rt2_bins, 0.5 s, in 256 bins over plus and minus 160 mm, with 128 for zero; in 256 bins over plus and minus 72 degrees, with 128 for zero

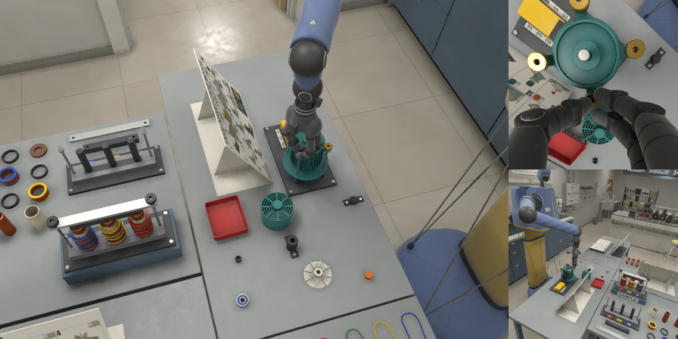R 676 -297 201, -1 1 -100, -57 82 1, 0, tips 0 -12 175, 15 10 179, -15 8 177. Base. Camera 1033 484 1357, -15 -54 -83, -96 27 0

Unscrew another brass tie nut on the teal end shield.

0 128 128 128 128 128 220 255 128 128 128 128 128 128 128 128 128 128 128 128
